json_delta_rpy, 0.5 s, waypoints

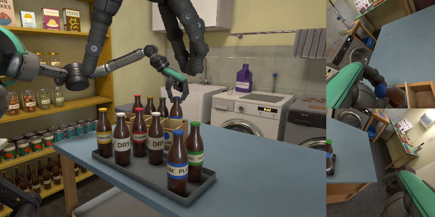R 400 -299 356, 0 0 -100, 100 0 0, 96, tips 15 -12 123, 21 106 124, 4 106 125, -13 107 122, -28 104 102. L 636 271 184, 1 0 -100, -96 28 -1, 17, tips 14 -28 124, 24 -60 125, 5 -60 125, -10 -43 56, -22 -42 51. Base. Camera 359 -559 368, 25 94 -25, 97 -25 1

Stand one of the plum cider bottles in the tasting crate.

{"right": {"position": {"x": -0.8, "y": -0.7, "z": -0.1}}, "left": {"position": {"x": -0.3, "y": 0.2, "z": -9.0}, "grip": 0.03, "thumb": {"thumb_x": 3.6, "thumb_y": -19.2, "thumb_z": -6.1}, "index": {"index_x": -2.2, "index_y": 11.3, "index_z": -3.7}, "middle": {"middle_x": 0.5, "middle_y": 7.9, "middle_z": -3.9}, "ring": {"ring_x": -0.1, "ring_y": -0.2, "ring_z": -0.1}, "little": {"little_x": 0.6, "little_y": 0.5, "little_z": 0.4}}, "base": {"forward": -0.3, "left": -0.3, "turn_left": 0.0}}
